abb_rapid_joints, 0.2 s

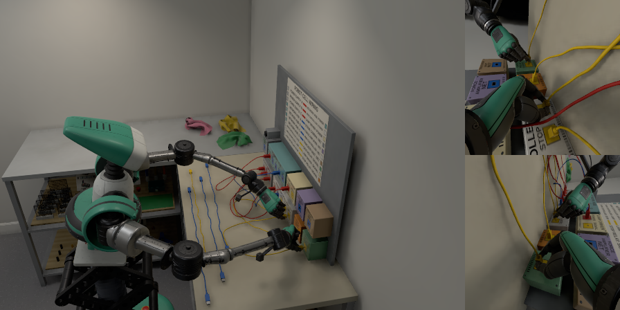R joints 96 43 -93 62 128 -37 -108, 738 -214 44, 70 -1 -71, 0 100 -1, 2, tips 15 35 124, 16 59 125, 7 45 63, -10 43 56, -22 42 51. L joints 99 18 -100 58 107 -26 -74, 742 -7 41, 70 1 -71, 0 100 1, 2, tips 15 -35 124, 16 -58 125, 7 -45 63, -10 -43 56, -22 -41 51. Torso joints 190. Base. Camera 264 -1283 1091, 17 86 -48, 98 -20 -1
T_ROB_R: MoveAbsJ [95.5,42.9,-92.9,62.4,127.8,-37.1,-107.7], vmax, fine, tool0;
T_ROB_R: g_MoveTo 1.6;
T_ROB_R: Set_thumb [15.2,35.4,123.7];
T_ROB_R: Set_index [16.2,58.7,125.2];
T_ROB_R: Set_middle [6.6,45.3,62.9];
T_ROB_R: Set_ring [-9.7,43.1,56.3];
T_ROB_R: Set_little [-21.8,41.6,51.1];
T_ROB_L: MoveAbsJ [99.0,17.8,-100.2,58.3,106.6,-25.6,-74.2], vmax, fine, tool0;
T_ROB_L: g_MoveTo 1.8;
T_ROB_L: Set_thumb [14.9,-34.6,124.4];
T_ROB_L: Set_index [16.0,-58.0,125.4];
T_ROB_L: Set_middle [6.8,-44.8,63.0];
T_ROB_L: Set_ring [-10.2,-42.6,56.3];
T_ROB_L: Set_little [-22.0,-41.5,51.1];
Set_torso [189.7];
Set_base [0.0,0.0,0.0];

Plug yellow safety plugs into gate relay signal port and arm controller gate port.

T_ROB_R: MoveAbsJ [95.3,42.2,-92.6,61.1,128.1,-37.3,-108.3], vmax, fine, tool0;
T_ROB_R: g_MoveTo 0.5;
T_ROB_R: Set_thumb [19.2,68.2,106.7];
T_ROB_R: Set_index [22.0,26.7,107.3];
T_ROB_R: Set_middle [6.6,45.4,62.7];
T_ROB_R: Set_ring [-10.0,43.0,56.5];
T_ROB_R: Set_little [-21.6,41.7,51.4];
T_ROB_L: MoveAbsJ [98.6,17.5,-99.7,57.4,107.0,-25.9,-75.1], vmax, fine, tool0;
T_ROB_L: g_MoveTo 0.0;
T_ROB_L: Set_thumb [19.9,-70.5,106.4];
T_ROB_L: Set_index [23.3,-24.0,106.4];
T_ROB_L: Set_middle [6.8,-44.8,62.9];
T_ROB_L: Set_ring [-10.4,-42.8,57.0];
T_ROB_L: Set_little [-21.6,-41.5,51.0];
Set_base [0.2,-0.1,0.0];
